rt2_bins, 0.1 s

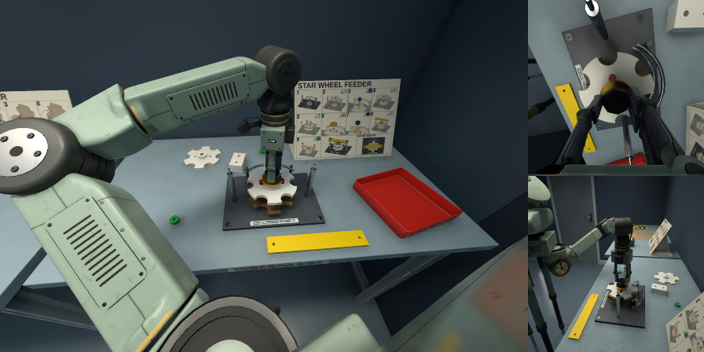R 553 -213 136, 0 0 -100, 83 -55 0, 42. Base. Head -25 43. Camera 230 -35 461, 66 -31 -69, -43 -90 0

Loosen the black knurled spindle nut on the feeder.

0 128 128 128 128 129 141 185 128 128 128 128 128
